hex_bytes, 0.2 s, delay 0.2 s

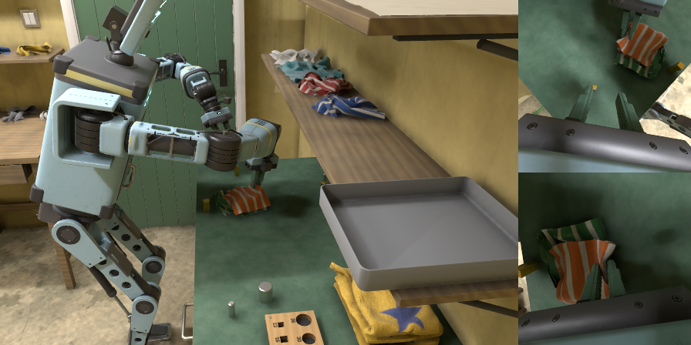R -12 743 1308, -21 98 -2, 83 19 52, 12. L -124 648 1486, 41 81 -42, -72 0 -69, 38. Base. Camera 1600, 0 47 88, 100 0 0

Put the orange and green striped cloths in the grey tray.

8018107EB7B07F07FAAF8800800800800800800A71800800800
